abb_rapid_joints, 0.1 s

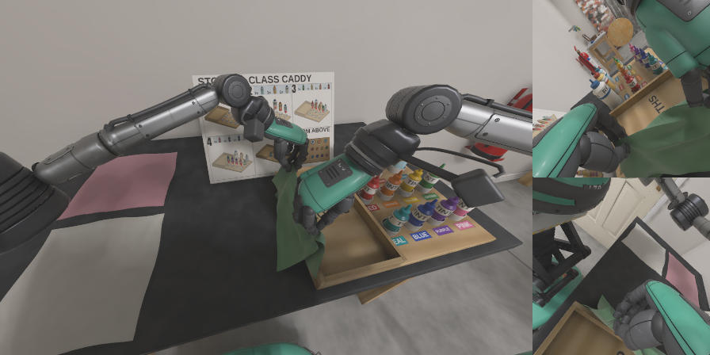R joints 111 74 -88 135 116 -71 -36, 340 -143 116, 1 -11 -99, -8 99 -12, 0, tips 15 44 122, 21 56 125, 4 54 124, -13 51 121, -28 53 109. L joints 93 17 -73 86 94 -62 -21, 504 -133 117, 1 -12 -99, -8 99 -12, 0, tips 16 -42 123, 20 -56 126, 4 -54 125, -12 -50 121, -28 -53 109. Torso joints 175. Base. Head -9 31. Camera 182 -14 402, 71 -13 -69, -15 -99 3
T_ROB_R: MoveAbsJ [111.2,74.2,-87.7,134.8,116.4,-70.6,-35.8], vmax, fine, tool0;
T_ROB_R: g_MoveTo 0.0;
T_ROB_R: Set_thumb [15.4,43.6,122.1];
T_ROB_R: Set_index [21.3,55.9,124.9];
T_ROB_R: Set_middle [4.3,53.6,124.1];
T_ROB_R: Set_ring [-12.7,51.2,121.4];
T_ROB_R: Set_little [-27.9,52.9,109.5];
T_ROB_L: MoveAbsJ [92.9,16.9,-73.0,86.4,94.3,-61.6,-20.5], vmax, fine, tool0;
T_ROB_L: g_MoveTo 0.0;
T_ROB_L: Set_thumb [15.8,-42.3,122.7];
T_ROB_L: Set_index [20.3,-56.1,125.8];
T_ROB_L: Set_middle [4.1,-54.4,124.5];
T_ROB_L: Set_ring [-12.5,-50.2,121.4];
T_ROB_L: Set_little [-27.9,-52.7,109.4];
Set_torso [174.6];
Set_base [0.0,0.0,0.0];
Set_head [-8.7,31.5];

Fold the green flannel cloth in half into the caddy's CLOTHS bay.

T_ROB_R: MoveAbsJ [109.9,79.1,-88.8,134.7,115.3,-72.6,-41.0], vmax, fine, tool0;
T_ROB_R: Set_thumb [16.5,52.8,118.4];
T_ROB_R: Set_index [20.3,48.7,122.5];
T_ROB_R: Set_middle [4.4,51.6,123.1];
T_ROB_R: Set_little [-27.9,52.8,109.5];
T_ROB_L: MoveAbsJ [91.8,12.7,-74.3,82.7,92.8,-58.3,-20.9], vmax, fine, tool0;
T_ROB_L: Set_thumb [17.1,-54.0,117.7];
T_ROB_L: Set_index [20.1,-46.6,122.0];
T_ROB_L: Set_middle [4.7,-51.6,122.7];
T_ROB_L: Set_ring [-12.5,-50.6,121.4];
T_ROB_L: Set_little [-27.9,-52.6,109.4];
Set_torso [173.8];
Set_base [0.0,0.1,0.0];
